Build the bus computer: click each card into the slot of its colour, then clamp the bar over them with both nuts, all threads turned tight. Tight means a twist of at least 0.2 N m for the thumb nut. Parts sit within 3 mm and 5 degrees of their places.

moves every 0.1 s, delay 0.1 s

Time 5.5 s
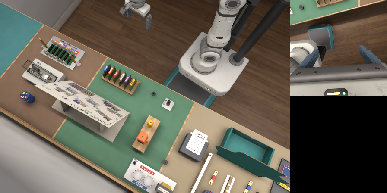C572 R492736423501600501420500560110e583673407

hold
B500500502
B501500508
B502500516
B503500528
R500500499 B504500539
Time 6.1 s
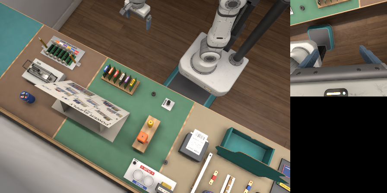C572 R492736421501600501419500559110e583673406

B506500551
R500500499 B507500561
B508500572
R500500499 B508500581
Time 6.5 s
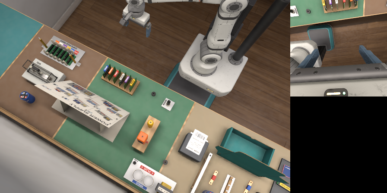C572 R491736408501600501414500551110e583673403

B509501590
B510501598
B511501606
B511501612
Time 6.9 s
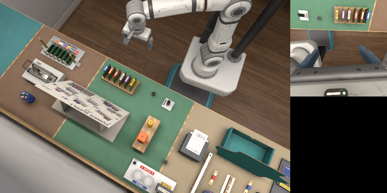C572 R492736386501600501406500535110e584673398

R500500499500499500500 B512501618
B511501624
B513503628
B513501628
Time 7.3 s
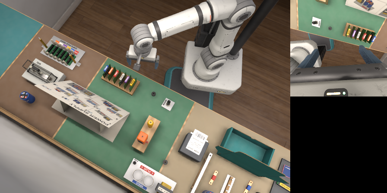C572 R500736359501600501401501512110e586673391

B511499627
B514503624
R506499496 B513502621
B511499618
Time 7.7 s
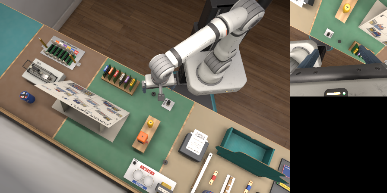C572 R517736330500600501401500486110e592673384

B513503612
B512503606
B510499598
B510503592
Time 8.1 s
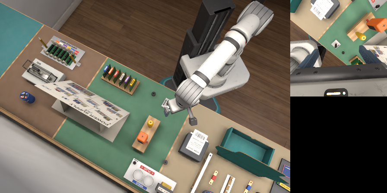C572 R537736309500600501408500462110e597673379

B510504585
R502499499 B506500577
B507503569
B506505561
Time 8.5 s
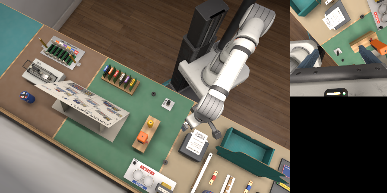C572 R554736296500600501416501446110e601673376

B504502552
R494501501 B503503544
R500500501500501500500 B503504534
B502504524
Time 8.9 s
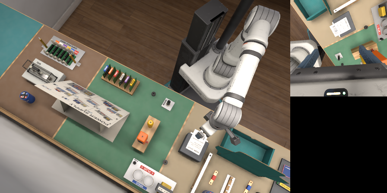C572 R567736291500600501422500437110e605673375

B499504517
B492504518
B481503529
B470502546
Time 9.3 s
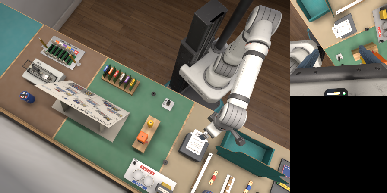C572 R569736291499600501423500436110e605673375

B460501565
B452499582
R501500500 B448498594
B446497599
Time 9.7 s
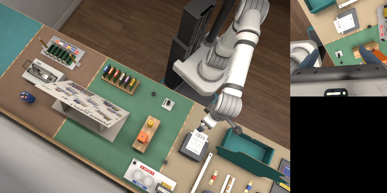C572 R567736300499600501429500429110e597673386

B448496599
B453494593
B462494582
B472493564
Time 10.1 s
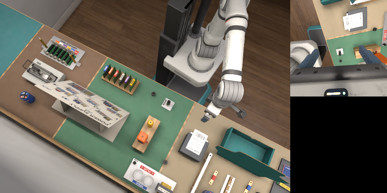C572 R571736312500600501443501418110e585673402

B482491538
R497501498 B492490516
B493489498
R500500499 B486489485
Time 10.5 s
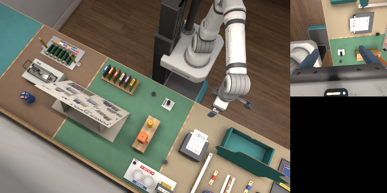C572 R576736317499600501450500413110e580673409

B476490469
R496499502 B468492448
B462493429
R498500499 B457496412
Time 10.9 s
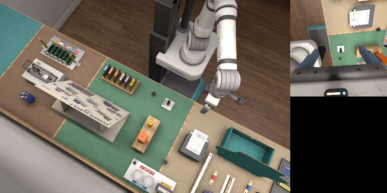C572 R566736321499600501449500414110e573673413

B451498400
B447500390
B443502385
R499500501500501500500 B443503383
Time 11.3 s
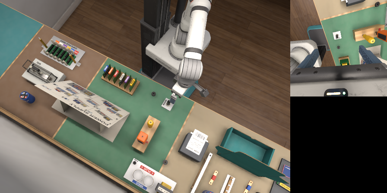C572 R533736333499600501437500422110e556673422

B443505386
B444506389
R501500500 B446509393
B450510402
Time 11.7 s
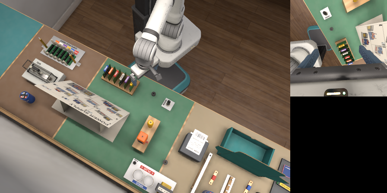C572 R495736353500600501422501437110e535673435

B456510413
R501501498 B461512430
B467514451
B476514469
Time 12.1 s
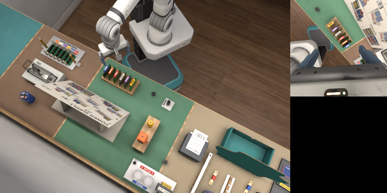C572 R464736375500600501411501455110e519673448

R501501498500499500500 B485515486
R502501497
hold
hold
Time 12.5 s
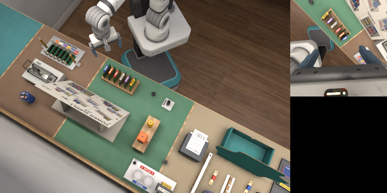C572 R457736382500600501409500459110e514673454

hold
R500499501
hold
hold
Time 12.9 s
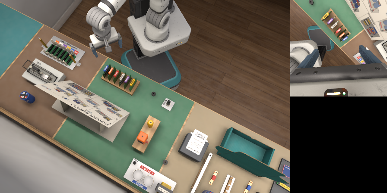C572 R457736382500600501409500458110e514673454

hold
R496511502500504500460 B500500500
R492525504500511500460
R486544506500526500460
R482557509500540500500
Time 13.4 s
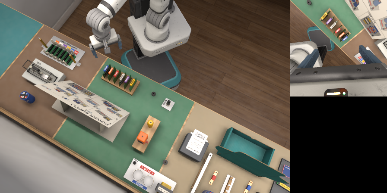C572 R455740382500600501407500464109e514673454

R478567511499550500460
R478570511499551500460
R480568510500542500460
R484562508500528500460
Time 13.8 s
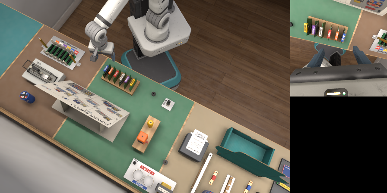C572 R448765386500600500403500525073e508673449

R490550505500514501460
R495536503500505501466
R498519501
R500507500
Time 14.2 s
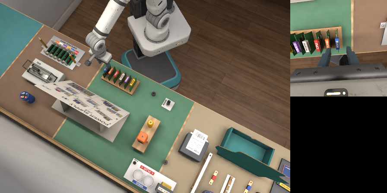C572 R443786389500600500413500549037e499676442

hold
hold
hold
R501510499
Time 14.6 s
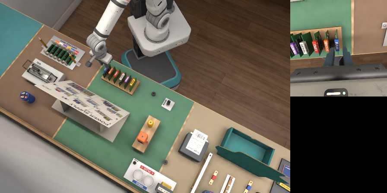C572 R443788389500600500413500549021e499676441

R502521498
R502528498
R501525499
R500515500
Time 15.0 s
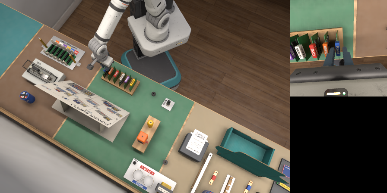C572 R444796388500600500413500549021e496677438

R500506500
hold
R500500500500500500479
hold
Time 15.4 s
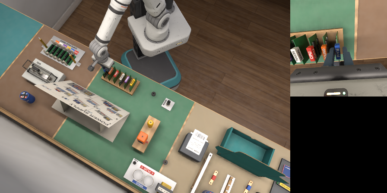C572 R444799388500600500413500549021e494678436

hold
hold
hold
hold
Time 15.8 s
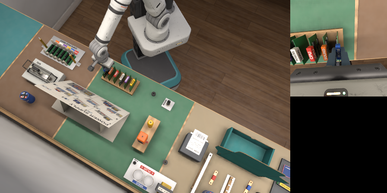C572 R444799388500600500413500549010e494678436

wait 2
R500489500
R500476500
R501459500
R500449500
R499444501
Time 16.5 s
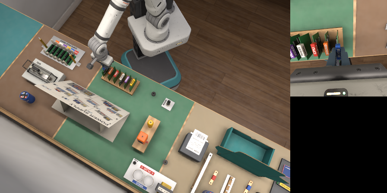C572 R444791388500600500413500549010e498677440

R496447502
R484458507500504500500
R471471511500511500500
R464484514500526499500
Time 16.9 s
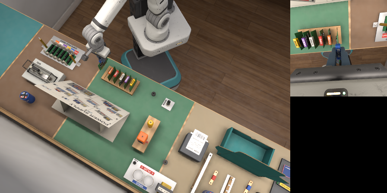C572 R441770389500600500414500550010e504674447

R464493514500540499500
R467499514500549500500
R469500513500551500500
R470500512500551500500
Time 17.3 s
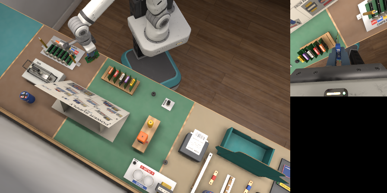C572 R427766395501600500447500585010e498675445

R470500512500552500500
R470500512500552500500
R470500512500551500500
R470500512500551500500
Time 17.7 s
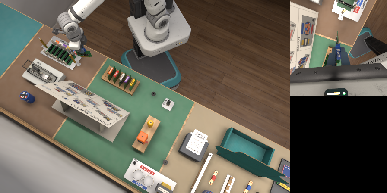C572 R415766400500600500516500599010e491677444

R471500512500552500500
R471499512500552500500
R471500512500551500500
R470500512500551500500
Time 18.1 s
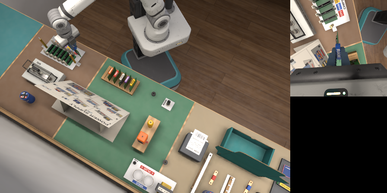C572 R404766405500600500577500564010e484680443

R470500512500551500500
R470500512500552500500
R469501512500550500500
R465505514500543500500
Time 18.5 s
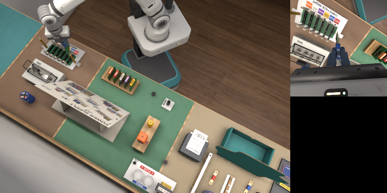C572 R392766409500600500600500499010e475684442

R462511516500533500500
R469522513500519500500
R481531507
R493533503
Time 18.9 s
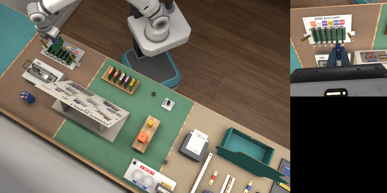C572 R378770415500600500588500453010e464690442

R498529501
R500517500
hold
hold
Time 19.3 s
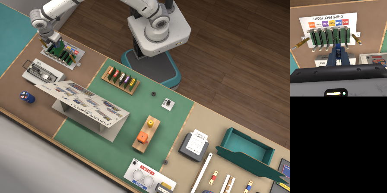C572 R376782416500600500588500453010e460693441

hold
hold
R502504499500501500500
R504510499
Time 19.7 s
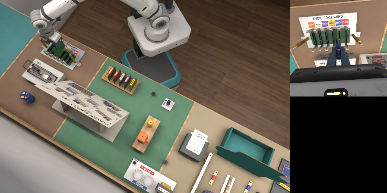C572 R376782416500600500588500453010e460693441

R503517499500501500500
R501521500
R500524500
R500525500
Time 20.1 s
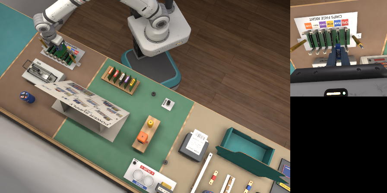C572 R377789415500600500588500452010e459694441

R500526500
R500526500
R500525500
R500523500
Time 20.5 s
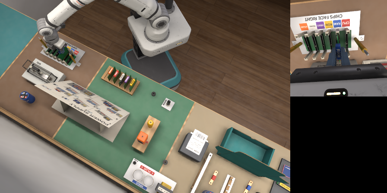C572 R377797415500600500588500452010e456696440

R500519501
R500520501
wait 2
R500510501
R500501501500500500510
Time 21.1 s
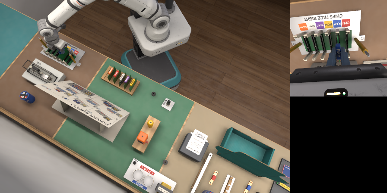C572 R377797415500600500588500452010e455697440

R500499501
hold
hold
hold
